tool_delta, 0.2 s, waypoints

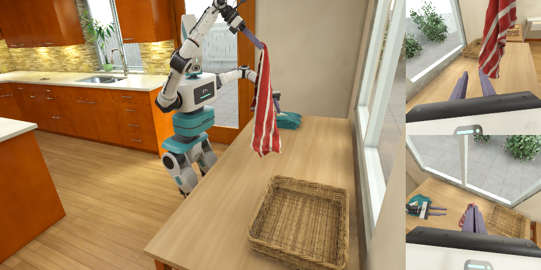R 253 132 1202, 68 72 -11, -16 0 -99, 2. L 390 526 1398, 5 39 -92, -100 0 -5, 33. Base. Camera 1558, -3 42 91, 100 8 0

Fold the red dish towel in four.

R503507503491504507498 L508504504504499499500 B500500500
